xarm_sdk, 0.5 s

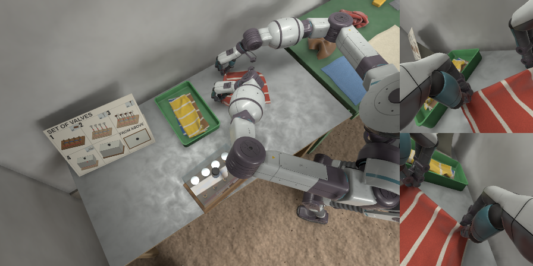R 865 -249 51, 11 8 -99, 87 47 14, 0, tips 20 46 153, 31 62 155, 5 61 154. L 814 -80 61, 18 0 -98, -94 -31 -17, 0, tips 20 -50 153, 30 -59 154, 5 -61 155. Base. Camera 520 630 1268, 23 -36 -91, -91 -42 -6
right.set_servo_cartesian([864.6, -249.4, 51.0, 172.2, -0.7, 118.2])
right.set_gripper_position(0)
right.move_thumb(19.9, 46.1, 153.5)
right.move_index(30.5, 61.7, 154.7)
right.move_middle(4.7, 61.0, 154.4)
left.set_servo_cartesian([814.1, -79.9, 60.8, -170.3, -3.2, -72.3])
left.set_gripper_position(0)
left.move_thumb(19.9, -50.1, 152.7)
left.move_index(30.2, -59.4, 153.8)
left.move_middle(5.4, -60.9, 154.6)
base.move(0.0, 0.0, 0.0)

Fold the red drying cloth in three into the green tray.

right.set_servo_cartesian([876.0, -242.4, 32.3, 173.8, -0.4, 118.2])
right.move_thumb(24.6, 76.9, 141.3)
right.move_index(28.0, 42.4, 145.4)
right.move_middle(6.6, 50.9, 149.1)
left.set_servo_cartesian([827.9, -72.2, 34.3, -172.1, -2.6, -73.0])
left.move_thumb(25.0, -78.5, 139.9)
left.move_index(28.4, -40.9, 144.7)
left.move_middle(6.7, -51.2, 149.1)
base.move(0.1, 0.0, 0.0)
